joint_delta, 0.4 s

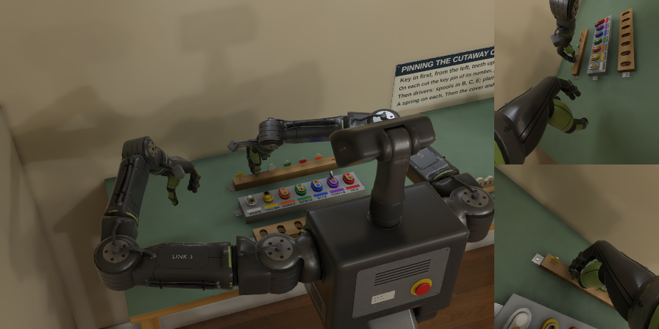R joints 95 -5 -102 62 64 -68 75, 599 98 856, 0 0 -100, 100 0 0, 0, tips 15 40 124, 23 53 126, 6 53 125, -10 40 61, -21 39 56. L joints 99 77 -87 99 114 -71 -33, 450 339 953, -1 0 -100, -58 81 1, 50, tips 15 -15 125, 24 -79 125, 6 -80 126, -10 -40 66, -21 -39 59. Torso joints 316. Base. Camera -745 488 1998, 75 -20 -63, -29 -96 -4

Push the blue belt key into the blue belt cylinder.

R505521605522469415455500t502519492i498489495m500490495r500501496l500501497 L499501499501500501499499t500499500i500500500r500500499l500500500 T501 B500500500
